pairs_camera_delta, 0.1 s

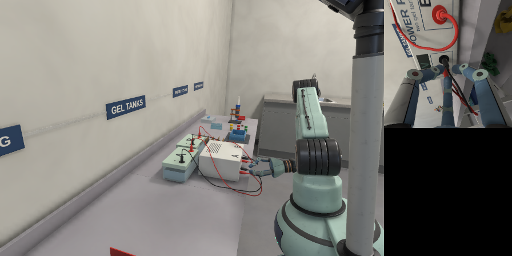R 300 209 1063, -97 14 19, 7 94 -33, 18, tips 0 -17 147, 15 9 147, -15 9 147. Base. Camera 542, 3 -96 -29

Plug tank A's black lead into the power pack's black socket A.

position x=+0 y=+0 z=-1 grip=-9 thumb thumb_x=+0 thumb_y=+5 thumb_z=+0 index index_x=-3 index_y=-1 index_z=+0 middle middle_x=+5 middle_y=-2 middle_z=+0
